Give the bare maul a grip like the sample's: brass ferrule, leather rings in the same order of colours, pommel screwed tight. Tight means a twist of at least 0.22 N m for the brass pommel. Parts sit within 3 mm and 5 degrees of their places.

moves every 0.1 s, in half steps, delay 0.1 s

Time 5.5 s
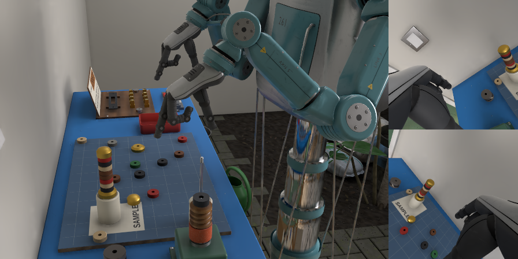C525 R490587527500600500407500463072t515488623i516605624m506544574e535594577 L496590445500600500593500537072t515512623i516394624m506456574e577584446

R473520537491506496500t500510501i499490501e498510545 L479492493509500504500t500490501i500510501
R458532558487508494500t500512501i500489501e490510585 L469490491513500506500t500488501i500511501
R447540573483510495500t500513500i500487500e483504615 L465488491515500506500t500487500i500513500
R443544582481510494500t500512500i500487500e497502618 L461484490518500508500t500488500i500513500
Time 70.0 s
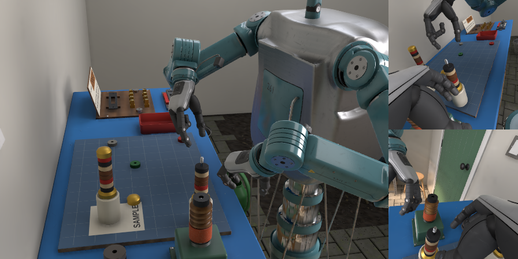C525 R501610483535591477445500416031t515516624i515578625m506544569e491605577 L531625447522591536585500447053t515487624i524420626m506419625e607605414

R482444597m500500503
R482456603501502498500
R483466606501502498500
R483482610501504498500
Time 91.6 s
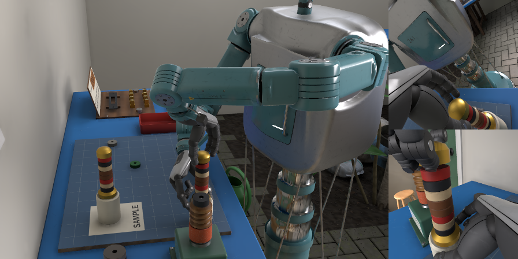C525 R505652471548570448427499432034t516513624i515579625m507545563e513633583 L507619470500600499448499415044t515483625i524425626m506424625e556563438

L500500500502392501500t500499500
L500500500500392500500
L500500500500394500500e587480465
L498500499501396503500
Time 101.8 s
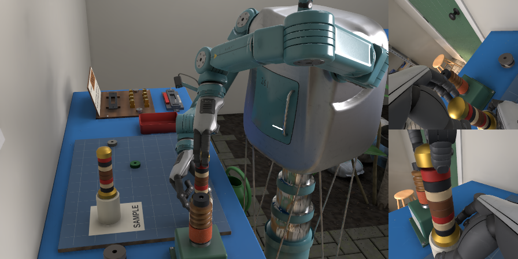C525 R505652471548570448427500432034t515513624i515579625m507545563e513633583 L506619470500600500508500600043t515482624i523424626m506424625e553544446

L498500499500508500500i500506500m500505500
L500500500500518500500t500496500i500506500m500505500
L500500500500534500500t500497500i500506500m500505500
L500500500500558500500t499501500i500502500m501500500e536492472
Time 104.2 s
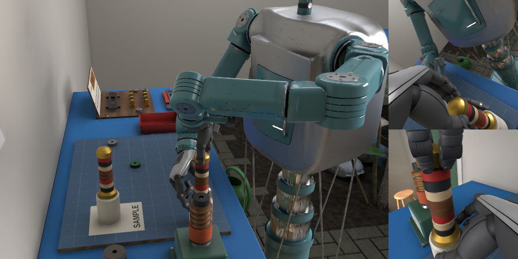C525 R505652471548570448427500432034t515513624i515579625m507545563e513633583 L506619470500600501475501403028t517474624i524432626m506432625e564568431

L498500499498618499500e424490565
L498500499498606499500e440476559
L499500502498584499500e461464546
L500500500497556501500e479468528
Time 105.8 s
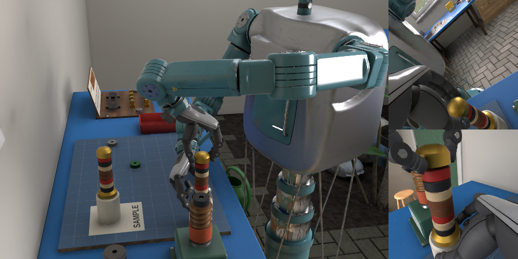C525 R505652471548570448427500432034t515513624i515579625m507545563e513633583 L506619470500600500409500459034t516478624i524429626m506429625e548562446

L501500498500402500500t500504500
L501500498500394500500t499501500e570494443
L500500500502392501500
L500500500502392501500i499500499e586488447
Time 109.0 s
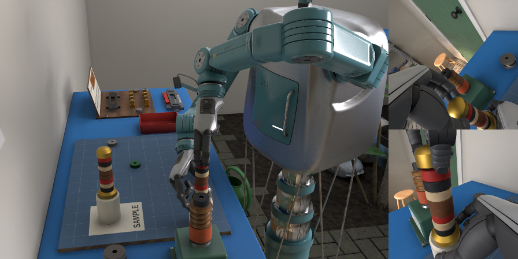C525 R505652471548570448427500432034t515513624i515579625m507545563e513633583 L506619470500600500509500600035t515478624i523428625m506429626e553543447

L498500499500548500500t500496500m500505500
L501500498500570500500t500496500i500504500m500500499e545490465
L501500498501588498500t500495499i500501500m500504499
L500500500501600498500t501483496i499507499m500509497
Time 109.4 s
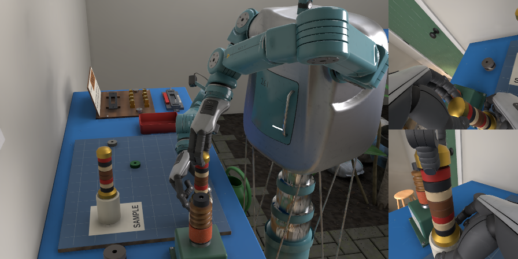C525 R505652471548570448427500432034t515513624i515579625m507545563e513633583 L506619470500600500545500589032t515477625i524430625m506430626e558542442

L500502500500606500500t502474492i499512497m499515495e589514440
L501500498502606501500t501479494i499509498m499512496
L501500498502604501500t501477493i499510497m500513495e588518457
L501500498500602500500t502473490i498512496m500515494
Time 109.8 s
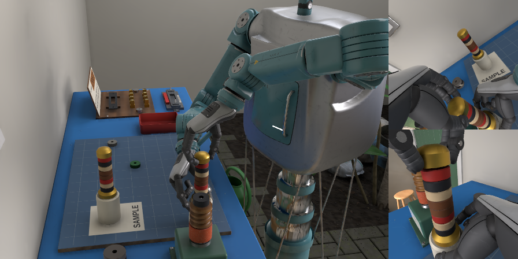C525 R505652471548570448427500432034t515513624i515579625m507545563e513634583 L506620470500600500594500535029t516475624i524431625m505431625e576544431

L500500500500590500500t502472490i498513496
L500500500501576498500
L498500499500568500500t501473490
L498500499500568500500e507532488
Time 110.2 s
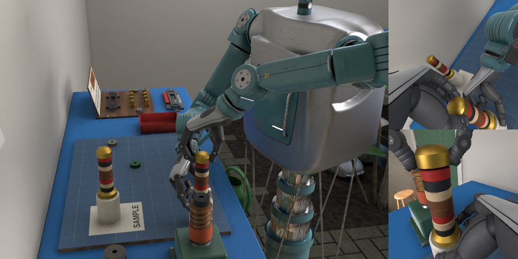C525 R505652471548570448427500432034t515513624i515579625m507545563e513633584 L506620470500600500595500469028t516474624i523431625m506431625e587547426

L498500499500570500500t500481494i499509498m500511496e502564481
L498500499500570500500e492574483
Re500500500 L501500498500580500500e477570492
L501500498500594500500t500478493i499510497m500512495
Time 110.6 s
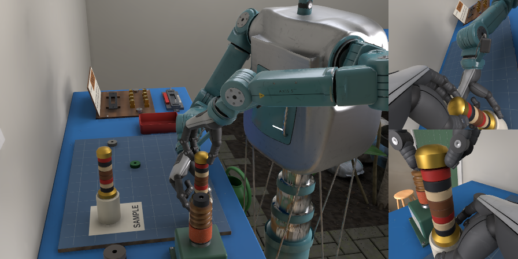C525 R505652471548570448427500432034t515513624i515579625m507545563e513633583 L506620470500600499568499427029t516474624i524430625m505431625e586560423

L500500500500604500500t500475492i499512497m500514495
L499500502500608500500t500473490i498514496m500515494
L497500501500608500500e410514538
L498500499500608500500
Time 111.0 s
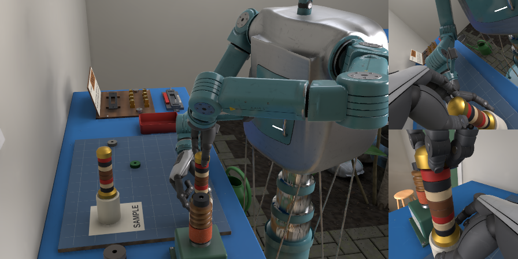C525 R505652471548570448427500432034t515513624i515579625m507545563e513633583 L506620470500600500500500400028t515474624i524431625m505431625e570567428

L500500500498608499500e414500553
L500500500497608501500e417490558
L498500499497608501500
L498500499498608499500e435488559
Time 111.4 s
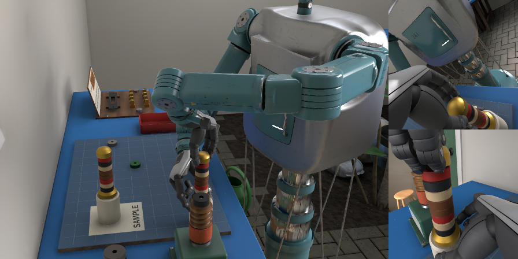C525 R505652471548570448427500432034t515513624i515579625m507545563e513633584 L506620470500600501438500422028t515474624i523431625m505431625e557567436

L500500500498594499500e450476550
L500500500497574501500e469468537
L501500498497546501500
L501500498497522501500
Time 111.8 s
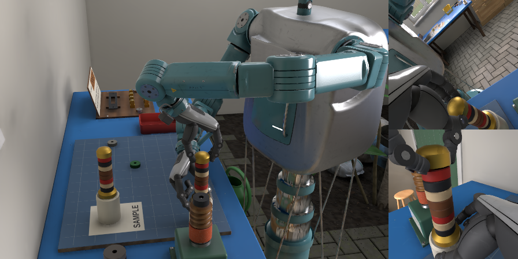C525 R505652471548570448427500432034t515513624i515579625m507545563e513634584 L506620470500600502404501471028t515474624i523431625m505431625e547563446

L499500497
hold
Lt501476492i499511497m501513495
Lt500485496i499507498m501508497
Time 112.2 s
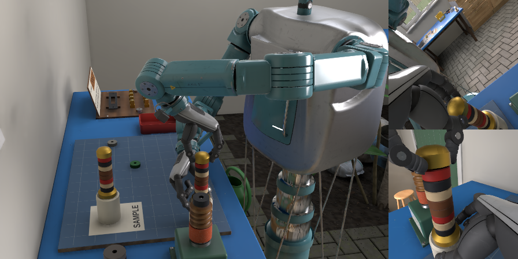C525 R505652471548570448427500432034t515513624i515579625m507545563e513633584 L506620470500600501403500476028t515474624i523431625m505431625e546562447

L500500500498498499500t500496499i500502499m500503499
L500500500498494499500t500501500i500499500m499500500
L498500499500486500500i500499500m499499500
L499500497500474500500t500501500i499498500m500498500e508494492
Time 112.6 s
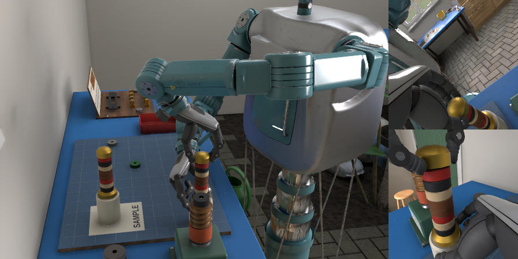C525 R505652471548570448427500432034t515513624i515579625m507545563e513633584 L506620470500600500404500474032t515477624i524430625m506430625e546562447

L501500498500454500500t500501500i499497500m500497500
L500500500499434502500t500506500i500494500m500495500
L500502500500414500500t501505500i500494501e545502456
L499500497502398501500i500497501m501497500
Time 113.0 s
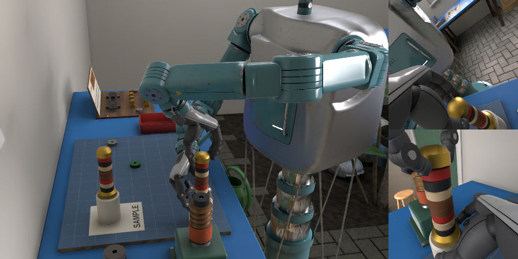C525 R505652471548570448427500432034t515513624i515579625m507545563e513633583 L506620470500600499420500440040t514480624i523425625m505426625e549562444

L499500497502392501500i500501500
L501500498500390500500i500502500e583494442
L500500500500390500500
L500500500502390501500e591478456
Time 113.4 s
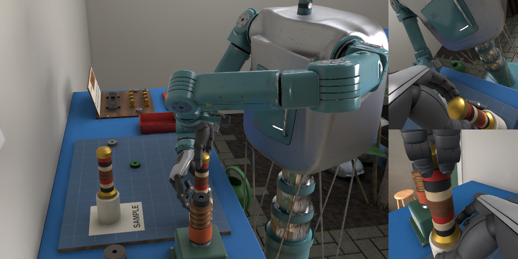C525 R505652471548570448427500432034t515513624i515579625m507545563e513633584 L506620470500600499485499401043t515482624i523424625m506424625e564562432

L500500500502392501500
L500500500501394503500
L500500500501406503500e559460490
L500498500502418501500
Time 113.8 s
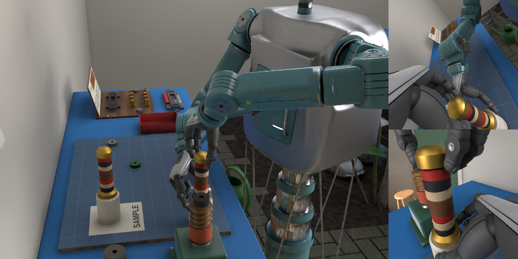C525 R505652471548570448427500432034t514513624i515579625m507545563e513633584 L506620470500600499563500422043t515482624i523425625m506424625e584554425

L500500500501424498500
L499500502500430500500e509446515
L501500503500436500500e505470509
L499500502502438501500e501504498
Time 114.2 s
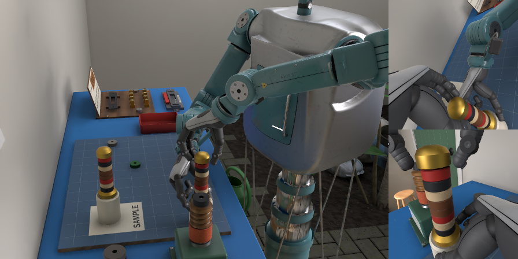C525 R505652471548570448427500432034t515513624i515579625m507545563e513633583 L506620470500600499593499462043t515482624i523425625m506424625e586545427

L498500499500428500500e493532491
L497500497500414500500
L497500497499402502500
L496498500501396503500
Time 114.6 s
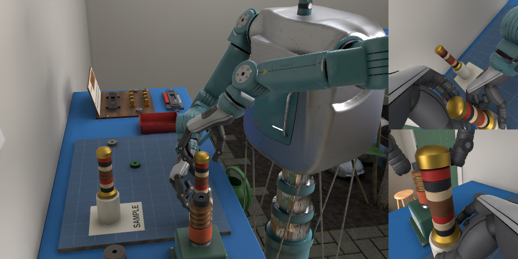C525 R505652471548570448427500432034t514513624i515579625m507545563e512634584 L506620470501600500599499510043t515482624i523425625m506424625e584549426

L497498501501392503500e409484546
Rt501533492 L498500499500390500500
L498500499500388500500e406484562
L500502500501388498500
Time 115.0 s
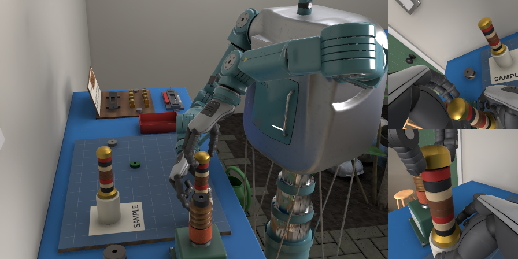C525 R505652471548570448427500432034t515513624i515579625m507545563e513633583 L506620470500600500556500583043t515482624i523425625m506424625e563546437

L500500500499400497500
L501502503499422497500
L500502500500448500500
L500502500500474500500
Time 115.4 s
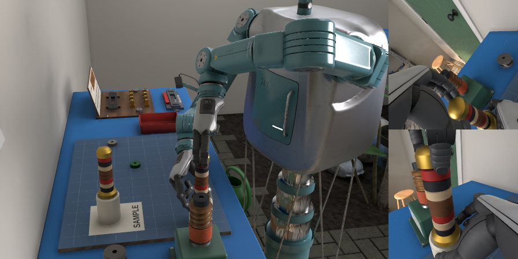C525 R505652471548570448427500432034t515513624i515579625m507545563e513633584 L506620470500600500502500600043t515482624i523425625m506424625e552548445

hold
hold
hold
L498500499500502500500t500495501i500505500m500505500
L498500499500506500500
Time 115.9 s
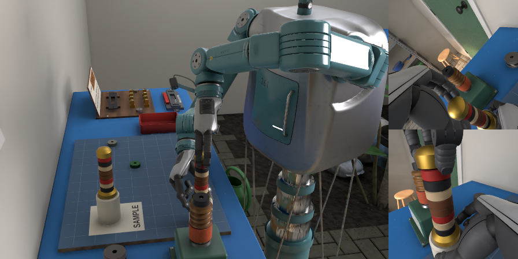C525 R505652471548570448427500432034t515513624i515579625m507545563e513633584 L506620470500600500499500600041t515482624i523426625m506425625e552548446

L498500499500516500500t500496500i500505500m500505500e508490497
L501500498500528500500t500495500i500505500m500505500
L501500498500550500500t500495500i501500500m500505500
R500508500 L500500500500574500500t499500500i500501500m500501500
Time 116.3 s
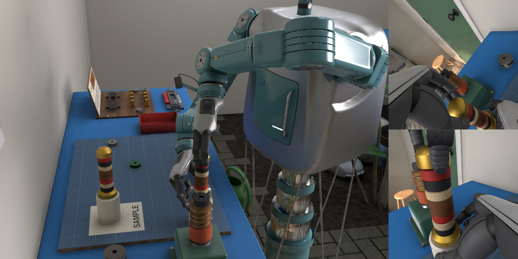C525 R505652471548570448427500432034t515513624i515579625m507545563e513634584 L506620470500600500513500599032t515477625i524430626m506430626e553546445

L500500500500594500500t500489497i499507498m500505498e565494450
L500500500502608501500t501478494i498513497m500510496
L500500500502614501500t502478494m500511496e598512438
L501500498500614500500t502477493i499513497m500512496
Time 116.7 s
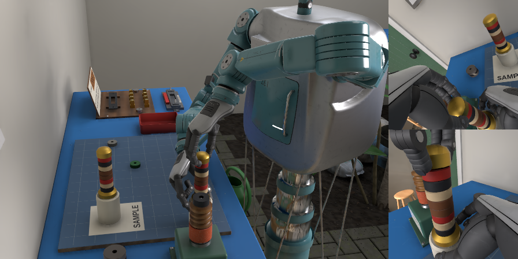C525 R505652471548570448427500432034t515513624i515579625m507545563e513633584 L506620470500600500574500568029t515475624i524431625m506431625e566546435

L501500498500610500500t502474491i499514496m499514495e592520457
L500502500500606500500t502471490i498515496m499515494e572506474
L500500500500594500500
L500500500500580500500
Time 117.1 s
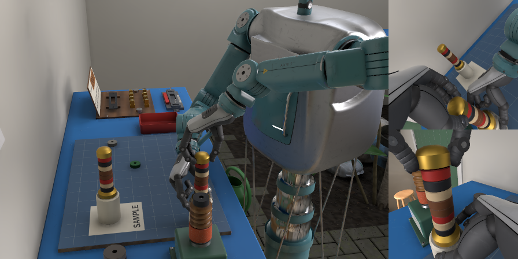C525 R505652471548570448427500432034t515513624i515579625m507545563e513633584 L506620470500600499600500497028t516474624i524431625m505431625e584549426

L498500499500572500500i498516495
L498500499500572500500e502536490
L498500499500574500500e496564485
Re501500503 L499500497500576500500e486576487
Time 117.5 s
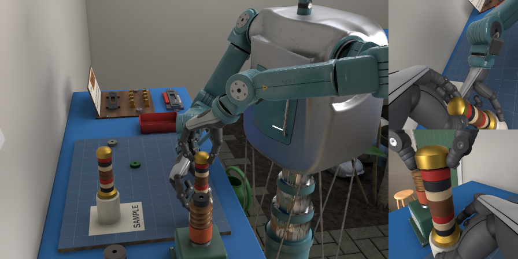C525 R505652471548570448427500432034t515513624i515579625m507545563e513633584 L506620470500600499582500442028t515474624i525432625m505432625e587556424

L500500500500586500500e466570498
L500500500500602500500
L498500499500612500500
L497500501500616500500
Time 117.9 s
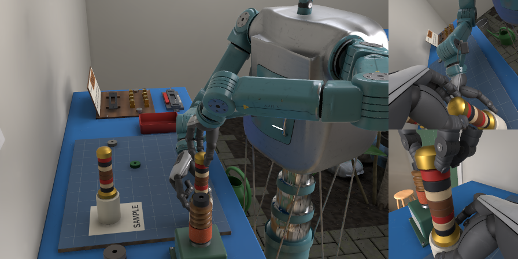C525 R505652471548570448427500432034t515513624i515579625m507545563e513633584 L506620470500600500527500404028t515474624i525432625m505432625e577567425

L499500502500616500500e404510546
L500500500500616500500
L500500500500604500500e418490554
L500500500498582499500
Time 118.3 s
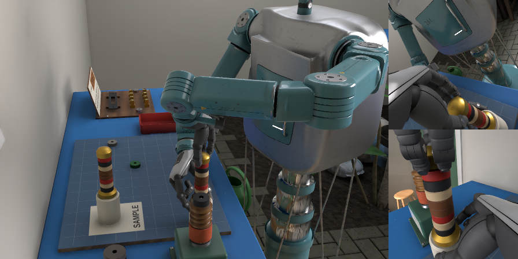C525 R505652471548570448427500432034t515513624i515579625m507545563e513633584 L506620470500600501457501410028t515475624i525432625m505432625e562569433

L500500500497552501500
L500500500497524501500
hold
hold
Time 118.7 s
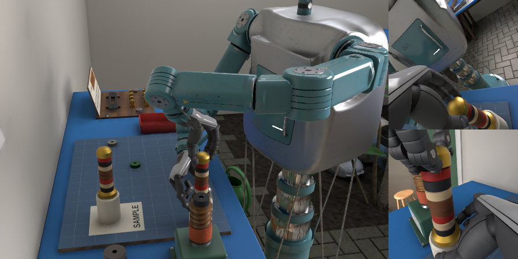C525 R505652471548570448427500432034t515513624i515579625m507545563e513633584 L506620470500600501431501428028t515475624i525432625m505432625e553568439

L499500497498498499500t502478493i498512497m501510496
L499500497498494499500t501492498i499504499m500504499
L501500498498486499500t500501500i500499500m500499500
L501500498500476500500t500501500i500499500
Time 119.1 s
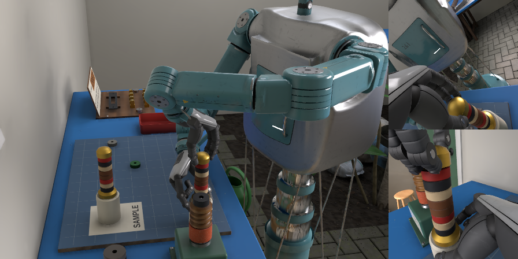C525 R505652471548570448427500432034t515513624i515579625m507545563e513633584 L506620470500600500433500426029t515476624i525431625m505431625e554568439

L501500498500458500500t500501500i500498500m500498500e527496477
L498500499500440500500t501502500i500498500m500498500
L500500500499420502500t501506500i500494500m500494500
L500500500499404502500t501507500i499494500e577494452
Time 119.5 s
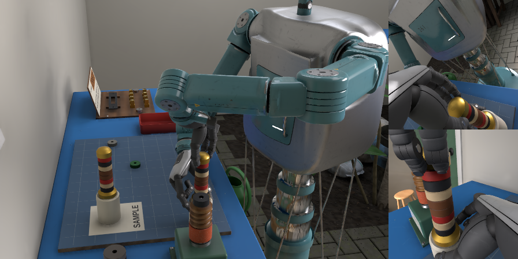C525 R505652471548570448427500432034t515513624i515579625m507545563e512633584 L506620470500600500462500408035t515478624i525429625m505429625e559568435

L501500498500396500500t500504500i499497500m501496500
L501500498502394501500t500501500m501499500e588484462
L501502498502396501500t500499500
L500500500502398501500
